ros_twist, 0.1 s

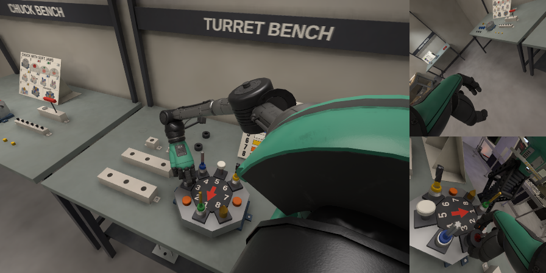R 403 -406 119, 0 -3 -100, -85 53 -1, 44, tips 16 17 125, 23 76 126, 6 76 125, -10 40 66, -22 39 60. L 455 406 448, -1 0 -100, -100 -1 1, 43, tips 15 -17 125, 24 -76 125, 6 -76 125, -10 -41 66, -22 -39 59. Base. Head -51 38. Camera 56 -67 679, 49 -61 -62, -78 -63 0

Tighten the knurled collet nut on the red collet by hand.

right_twist: {linear: {x: 0.002, y: -0.004, z: 0.007}, angular: {x: -0.03, y: 0.01, z: 1.16}}
right_gripper: {position: 0.043}
right_thumb: {thumb_x: 0.000, thumb_y: 0.000, thumb_z: 0.000}
right_index: {index_x: 0.000, index_y: 0.000, index_z: 0.000}
right_middle: {middle_x: 0.000, middle_y: 0.000, middle_z: 0.000}
right_ring: {ring_x: 0.000, ring_y: 0.000, ring_z: 0.000}
right_little: {little_x: 0.000, little_y: 0.000, little_z: 0.000}
left_twist: {linear: {x: 0.000, y: 0.000, z: 0.000}, angular: {x: 0.00, y: 0.00, z: 0.00}}
left_gripper: {position: 0.043}
left_thumb: {thumb_x: 0.000, thumb_y: 0.000, thumb_z: 0.000}
left_index: {index_x: 0.000, index_y: 0.000, index_z: 0.000}
left_middle: {middle_x: 0.000, middle_y: 0.000, middle_z: 0.000}
left_ring: {ring_x: 0.000, ring_y: 0.000, ring_z: 0.000}
left_little: {little_x: 0.000, little_y: 0.000, little_z: 0.000}
cmd_vel: {linear: {x: 0.000, y: 0.000}, angular: {z: 0.00}}
head: {pan: 0.00, tilt: 0.00}
